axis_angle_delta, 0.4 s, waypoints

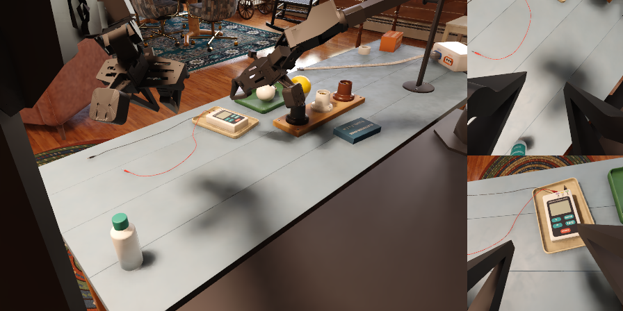R 513 -97 133, 67 12 -73, 18 -98 0, 66. L 420 174 212, 19 -43 -88, -88 -48 5, 40. Camera -113 455 492, 65 -53 -55, -65 -76 -3

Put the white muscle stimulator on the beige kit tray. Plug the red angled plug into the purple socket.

done
